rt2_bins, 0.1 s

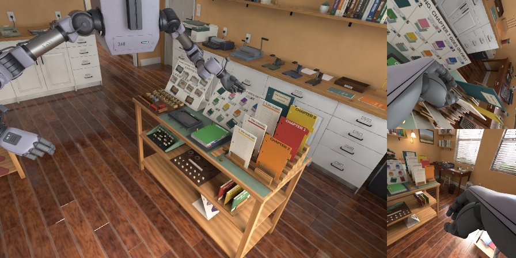R 419 -481 307, -19 50 -85, 81 57 15, 14, tips 15 32 124, 22 61 125, 5 61 125, -11 40 66, -27 38 60. L 402 512 354, 94 30 -19, 33 -57 75, 13, tips 15 -33 124, 22 -61 126, 5 -61 125, -11 -40 66, -27 -38 59. Base. Camera 1207 -442 867, -65 51 -56, 56 82 8

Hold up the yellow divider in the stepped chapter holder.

0 128 128 128 128 128 128 218 128 128 128 128 128 128 128 128 128 128 128 128 128 128 128 128 128 128 128 128 128 222 128 128 128 128 128 128 128 128 128 128 128 128 128 128 128 134 131 135
